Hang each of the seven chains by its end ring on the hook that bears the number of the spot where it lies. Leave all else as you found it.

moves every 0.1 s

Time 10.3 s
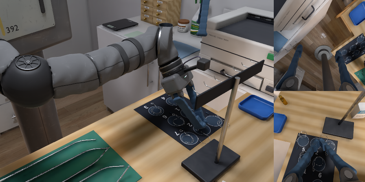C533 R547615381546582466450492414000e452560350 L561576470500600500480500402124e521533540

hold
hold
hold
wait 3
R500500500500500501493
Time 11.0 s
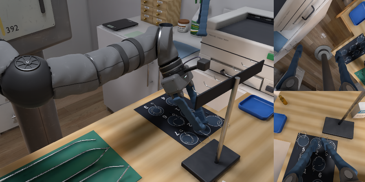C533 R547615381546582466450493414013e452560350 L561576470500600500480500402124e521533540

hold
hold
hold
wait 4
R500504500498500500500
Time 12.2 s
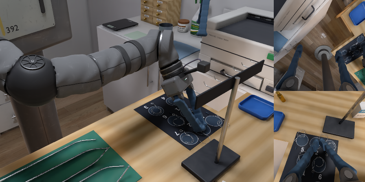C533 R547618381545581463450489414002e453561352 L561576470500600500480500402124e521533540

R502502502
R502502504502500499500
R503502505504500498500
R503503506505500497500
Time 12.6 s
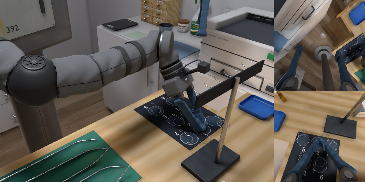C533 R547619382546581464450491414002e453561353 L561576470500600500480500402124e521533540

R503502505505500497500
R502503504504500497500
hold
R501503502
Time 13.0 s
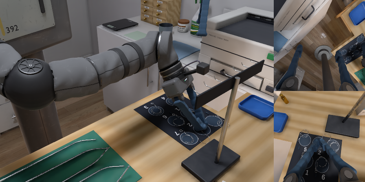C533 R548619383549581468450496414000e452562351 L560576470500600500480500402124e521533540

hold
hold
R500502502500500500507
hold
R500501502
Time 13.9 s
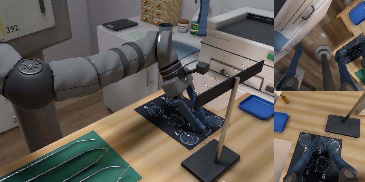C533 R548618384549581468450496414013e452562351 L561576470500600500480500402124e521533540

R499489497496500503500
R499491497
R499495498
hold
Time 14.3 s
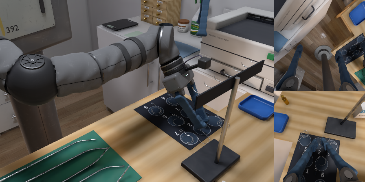C533 R548616383547581466450492414013e453560352 L561576470500600500480500402124e521533540

R500499500500500500493
hold
hold
hold
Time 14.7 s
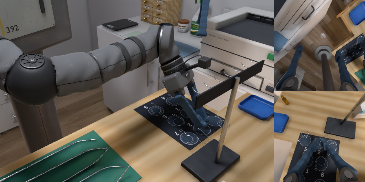C533 R548615383547581465450492414002e453560352 L561576470500600500480500402124e521533540

hold
hold
hold
hold
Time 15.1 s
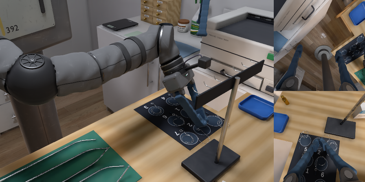C533 R548615383547581465450492414002e453560352 L561576470500600500480500402124e521533540

hold
hold
hold
R500502500504505497500e499500497
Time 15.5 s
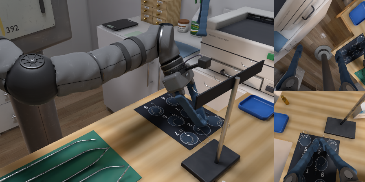C533 R548615383547581466450492414002e453560352 L561576470500600500480500402124e521533540

R501503500509509494500
R501503500512513492500
R502503500512513492500
R501504500508509494500
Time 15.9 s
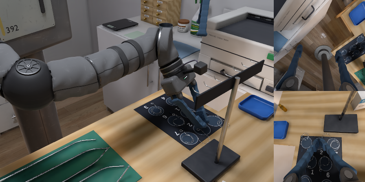C533 R548616383549582470438508422002e452562350 L561576470500600500480500402124e521533540

R500507500
R500507500
R500506500
R499504499
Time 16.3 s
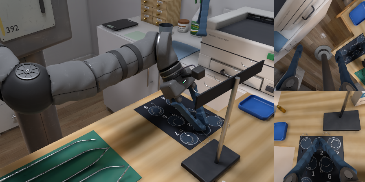C533 R548618383550581470436511424002e451564350 L561576470500600500480500402124e521533540

R498502497
R497503496499500501500
R496503494497500503500
R495503494496500504500
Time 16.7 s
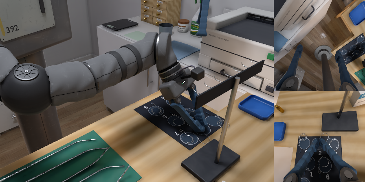C533 R547619381549582469436508423001e450564350 L561576470500600500480500402124e521533540

R496503495495500504500
R496503496
hold
hold
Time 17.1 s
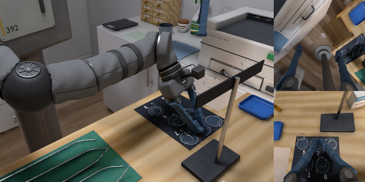C533 R546619380547582466436504423000e451563350 L561576470500600500480500402124e521533540

hold
R500503500500500501500
hold
hold
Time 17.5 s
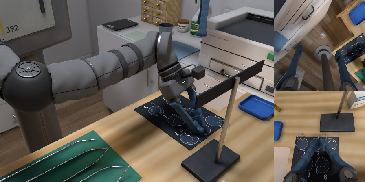C533 R546619380546582465436504423000e451563350 L560576470500600500480500402124e521533540

R501504501
R502506502
hold
R501505502
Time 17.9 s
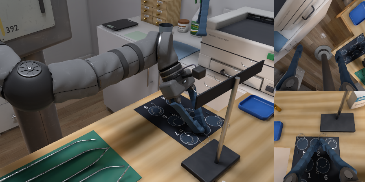C533 R547619380546582465436503423000e451563351 L560576470500600500480500402124e521533540

R500500502
R500493502
R499484503496498501500
R499475503492496501500
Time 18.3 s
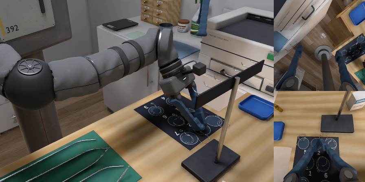C533 R546616381546581464437501422000e452562351 L561576470500600500480500402124e521533540

R498472503486494503500e510481507
R498471502483492504500e511479509
R498471502480491504500e511479511
R499471502480491504500
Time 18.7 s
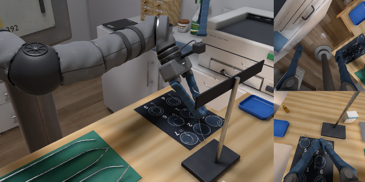C533 R546606382547574453445483418000e455555354 L561576470500600500480500402124e521533540

R499472502480491504500
R499471502479491504500
R499471503479490505500
R500471504480490505500
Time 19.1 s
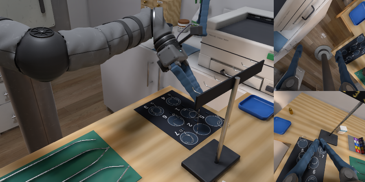C533 R545597383550565442455463419000e458550358 L561576470500600500480500402124e521533540

R500471504480491504500
R500472504480491504500
R500472504479491504500
R501471504479490504500
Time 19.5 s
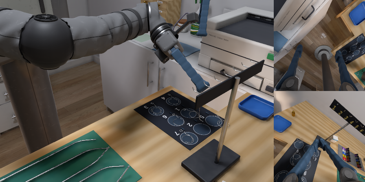C533 R545585384555550433468439428000e460545361 L561576470500600500480500402124e521533540

R501471504479490504500
R502471503480491504500e503481505
R503471504480491504500
R503471504480491504500
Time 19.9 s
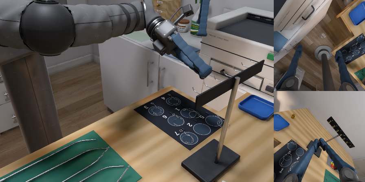C533 R546575386562535429479421442000e461538363 L561576470500600500480500402124e521533540

R504471503480491504500
R506471501480491504500
R508473499480491504500
R511473497480490504500
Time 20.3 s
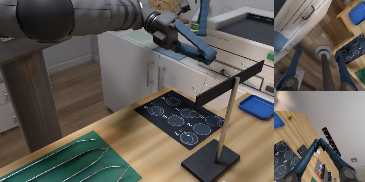C533 R548565386568521430488408462000e461532363 L561576470500600500480500402124e521533540

R514477493480490504500
R516481489480490504500
R516488486480490504500e496478494
R515493486480490504500
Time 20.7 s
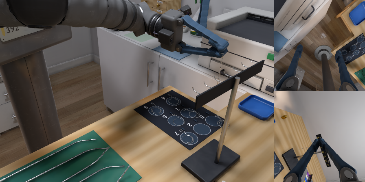C533 R554559382576507435496401485000e460525361 L561576470500600500480500402124e521533540

R511497488483492504500
R507499492487494503500
R504500496492496502500
hold
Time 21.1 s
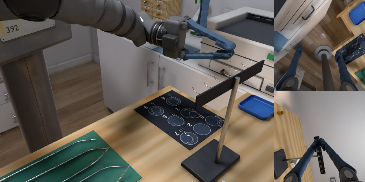C533 R556558380580500440500400500000e459521359 L561576470500600500480500402124e521533540

hold
hold
hold
hold
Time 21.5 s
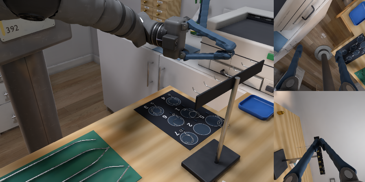C533 R557558380580500441500400500000e459521359 L561576470500600500480500402124e521533540

hold
hold
hold
hold
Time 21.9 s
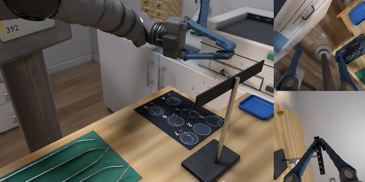C533 R557558380580500441500400500000e459521359 L561576470500600500480500402124e521533540

hold
hold
hold
hold
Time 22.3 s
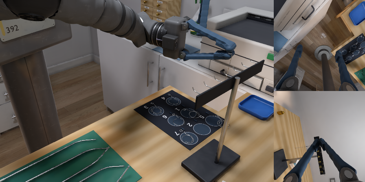C533 R557558380580500441500400500000e459521359 L561576470500600500480500402124e521533540

hold
hold
hold
hold
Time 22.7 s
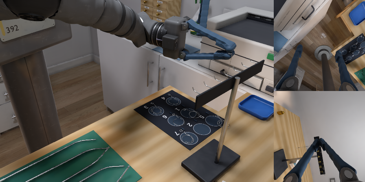C533 R557558380580500441500400500000e459521359 L561576470500600500480500402124e521533540

hold
hold
hold
hold
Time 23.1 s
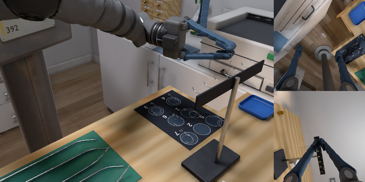C533 R557558380580500441500400500000e459521359 L561576470500600500480500402124e521533540

hold
hold
R500500498
R502499490
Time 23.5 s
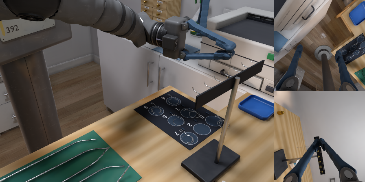C533 R557558379580500441500400500000e459521359 L561576470500600500480500402124e521533540

R504498480
R505498476
R504498478500499501500
R502499486
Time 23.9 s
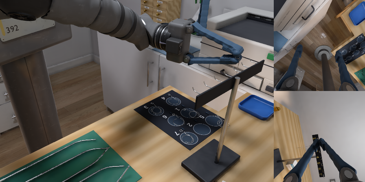C533 R558558373580500441500400500000e457519355 L561576470500600500480500402124e521533540

hold
hold
hold
hold
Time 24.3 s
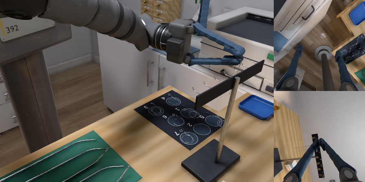C533 R558558371581501441501400500000e456518354 L561576470500600500480500402124e521533540

hold
hold
hold
hold
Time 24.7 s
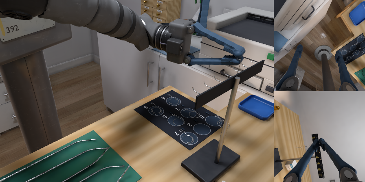C533 R558558371581501441501400500000e456518354 L561576470500600500480500402124e521533540

hold
hold
hold
hold
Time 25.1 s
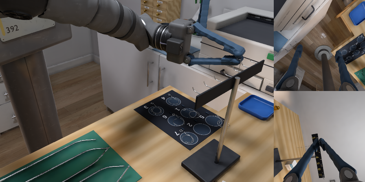C533 R558558371581501441501400500000e456518354 L561576470500600500480500402124e521533540

hold
hold
hold
hold
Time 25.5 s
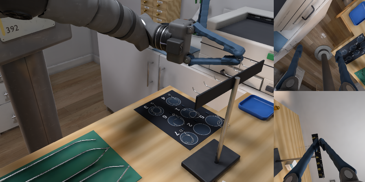C533 R558558371581501441501400500000e456518354 L561576470500600500480500402124e521533540

hold
hold
hold
hold
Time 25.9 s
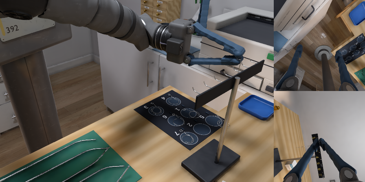C533 R558558371581501441501400500000e456518354 L561576470500600500480500402124e521533540

hold
hold
hold
hold
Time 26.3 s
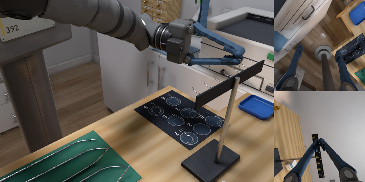C533 R558558371581501441501400500000e456518354 L561576470500600500480500402124e521533540

R501501498500501499500
R502501497e501500503
R502501496
R502501497
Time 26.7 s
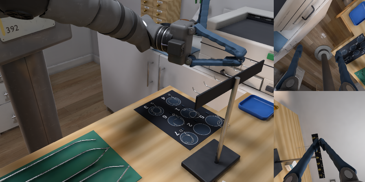C533 R559558370580500441500400500000e456518355 L561576470500600500480500402124e521533540

R501501497
R501502497
R500502498
R500503498
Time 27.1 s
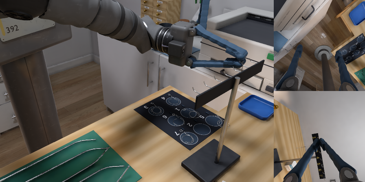C533 R559558369580500441500400500000e456519354 L561576470500600500480500402124e521533540

R500503499
R500503499
hold
hold
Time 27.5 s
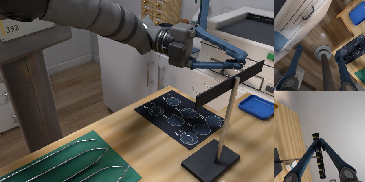C533 R559559369580500440500400500000e456519354 L561576470500600500480500402124e521533540

hold
hold
hold
hold
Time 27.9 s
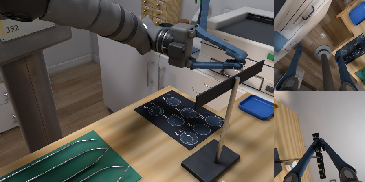C533 R559559369580500441500400500000e456519354 L561576470500600500480500402124e521533540

hold
hold
R501501500500500500507
hold
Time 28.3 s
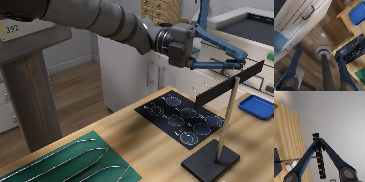C533 R559559369580500441500400500000e456519354 L561576470500600500480500402124e521533540

hold
hold
hold
hold
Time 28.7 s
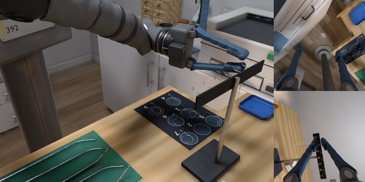C533 R559559369580500440500400500013e456520354 L561576470500600500480500402124e521533540

hold
hold
R499500500
R499502501
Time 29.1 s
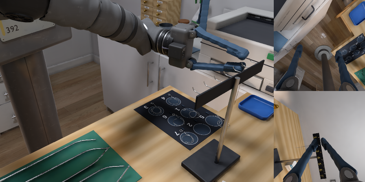C533 R559559369580500441500400500013e456519354 L561576470500600500480500402124e521533540

R499504502
R499507503
R497509505
R496511508
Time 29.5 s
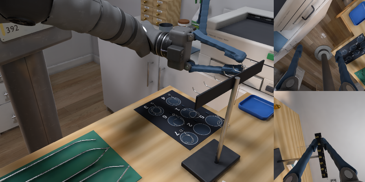C533 R558562370580500441500400500013e457521355 L561576470500600500480500402124e521533540

R494511512
R492509515e504507507
R492506515
hold
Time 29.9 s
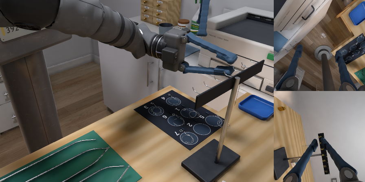C533 R556565375580500441500400500013e458524356 L561576470500600500480500402124e521533540

R498502504
hold
hold
hold
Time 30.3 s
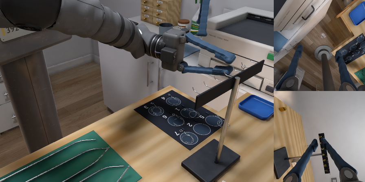C533 R556565375580500441500400500013e458524357 L561576470500600500480500402124e521533540

hold
R500500500
hold
hold
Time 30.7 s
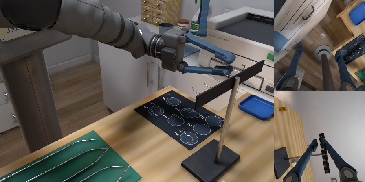C533 R556565375580500440500400500013e458524357 L561576470500600500480500402124e521533540

hold
hold
hold
hold
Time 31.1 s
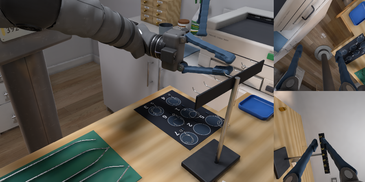C533 R556565375580500441500400500013e458524357 L561576470500600500480500402124e521533540

hold
hold
hold
hold
